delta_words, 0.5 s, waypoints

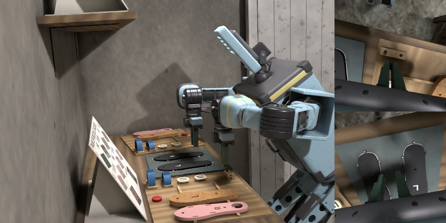R 91 472 1642, -1 100 -1, 21 0 -98, 24. L 190 486 1423, 0 100 0, 16 0 -99, 6. Base. Camera 559, -1 19 98, 100 6 0

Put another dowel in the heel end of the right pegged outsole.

R right 9 up 2 away 150 cw 2 tipright 1 L left 82 up 4 away 107 tipaway 0 close 6 B500500500
